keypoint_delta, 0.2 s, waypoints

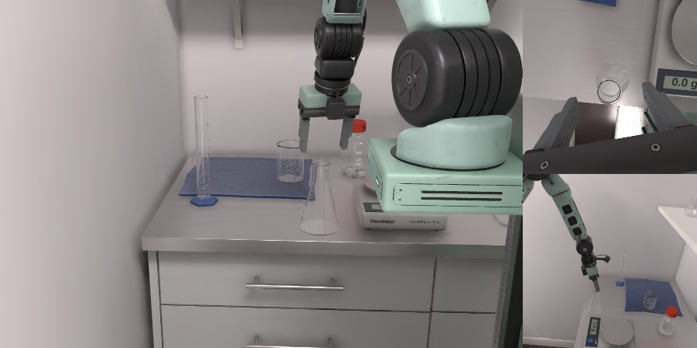R 125 324 1188, -6 97 25, 97 0 24, 75. Camera 509, 0 31 95, 100 0 0

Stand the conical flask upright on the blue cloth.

R500499492501500499500500499
